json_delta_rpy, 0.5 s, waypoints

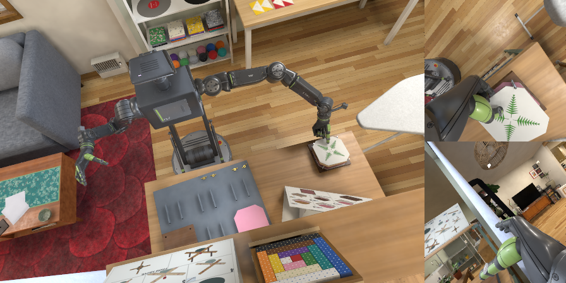R 315 -397 1211, 79 61 -8, 60 -73 32, 96, tips 15 -12 123, 21 106 124, 4 106 125, -13 107 122, -28 104 102. L 380 734 900, 86 -7 -50, 50 -4 86, 7, tips 15 -31 125, 15 -62 125, 6 -43 74, -10 -41 66, -21 -39 60. Base. Camera 806 167 2226, -42 -2 -91, 25 96 -14

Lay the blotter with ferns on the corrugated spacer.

{"right": {"position": {"x": 0.1, "y": -0.2, "z": -0.1}, "rotation": {"roll": 0.2, "pitch": 0.1, "yaw": 0.0}}, "left": {"position": {"x": -6.8, "y": 0.7, "z": -0.7}, "rotation": {"roll": 0.2, "pitch": 0.0, "yaw": 0.0}, "grip": 0.10, "thumb": {"thumb_x": -0.1, "thumb_y": -0.2, "thumb_z": 0.0}, "index": {"index_x": -1.0, "index_y": -4.9, "index_z": 2.0}, "middle": {"middle_x": -0.3, "middle_y": -0.4, "middle_z": -0.6}, "ring": {"ring_x": -0.1, "ring_y": -0.3, "ring_z": -0.6}, "little": {"little_x": 0.3, "little_y": 0.0, "little_z": 0.1}}, "base": {"forward": 0.3, "left": 0.2, "turn_left": 0.0}}
